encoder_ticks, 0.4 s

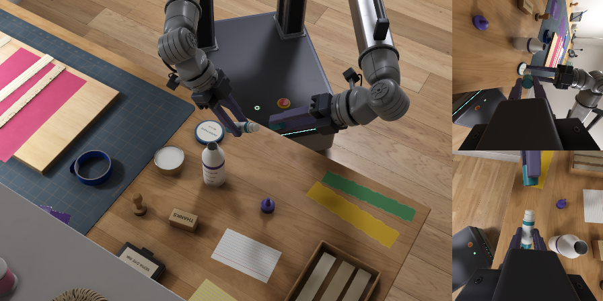R joints 16 116 116 32 -82 -68, 726 -233 100, 28 46 -84, 78 -62 -8, 22. L joints -11 208 236 52 -105 0, 783 -160 161, -41 -70 -59, -11 -60 79, 23. Torso joints 573. Camera 1497 -409 1116, -57 11 -81, 21 98 -2
2227,116,116,2406,1119,1269,22,1921,208,236,2643,850,2053,23,573

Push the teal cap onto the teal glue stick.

2238,114,114,2459,1133,1170,0,1905,205,233,2631,849,2056,0,572
